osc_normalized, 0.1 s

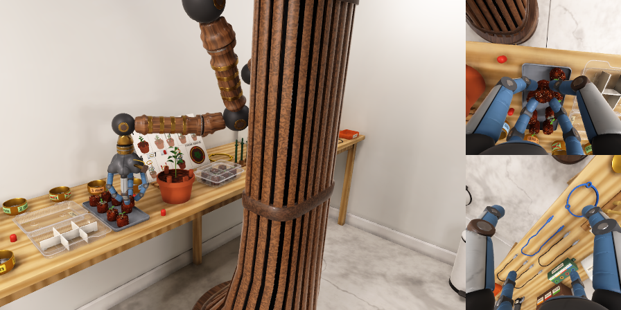R 280 -778 256, 1 0 -100, 100 -7 1, 195, tips 0 -110 179, 109 0 179, 0 109 179, -109 0 179. L 360 368 104, 0 1 -100, -76 65 0, 39, tips 0 29 179, 29 0 179, 0 -29 179, -30 1 179. Base. Camera -740 989 702, 64 -70 -33, -73 -68 3

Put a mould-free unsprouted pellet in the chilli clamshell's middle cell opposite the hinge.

[0.001, 0.002, 0.001, 0.000, 0.000, 0.000, -1.00, 0.000, 0.000, 0.000, 0.000, 0.000, 0.000, 0.000, 0.000, 0.000, 0.000, 0.000, 0.000, -0.003, 0.143, -0.003, 0.002, 0.001, -0.027, 0.76, 0.000, 0.000, 0.000, 0.000, 0.000, 0.000, 0.000, 0.000, 0.000, 0.000, 0.000, 0.000, 0.000, 0.000, 0.000]
